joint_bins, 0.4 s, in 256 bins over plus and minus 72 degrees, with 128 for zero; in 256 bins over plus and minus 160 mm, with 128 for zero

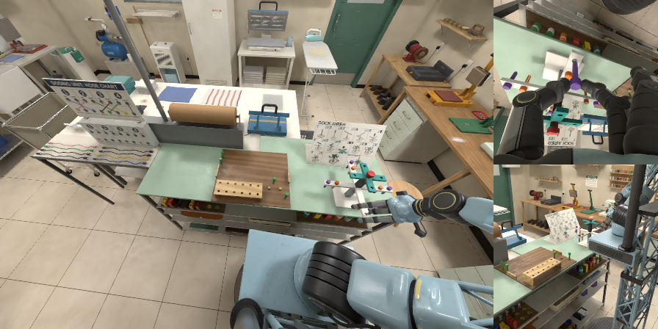R joints 110 40 63 137 -41 24 -128, 384 -322 1120, 32 15 -94, -37 93 2, 15, tips 0 -21 175, 30 100 175, 0 17 177, -30 100 175. Torso joints 706. Base. Camera 11 215 1848, 58 10 -81, 16 -99 0

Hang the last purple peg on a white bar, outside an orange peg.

117 129 113 128 125 119 128 0 128 128 128 128 128 128 128 128 128 128 128 128 128 128 128 128
